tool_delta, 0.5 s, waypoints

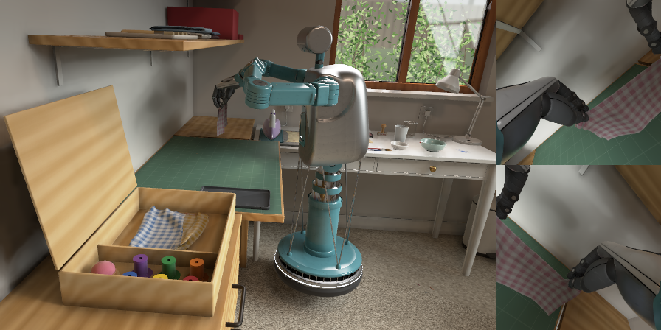R -105 296 1877, -24 97 2, -97 -24 6, 0, tips 14 37 125, 25 47 124, 9 50 126. L -117 296 1692, -24 97 2, 97 24 -6, 0, tips 16 -39 125, 25 -51 126, 8 -52 126. Base. Camera 532, 1 32 95, 100 -4 0

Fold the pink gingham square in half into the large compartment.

R500485484498500500500t503521492i497492497m497490495 L500516485500500500500t501480493i496510496m498510495
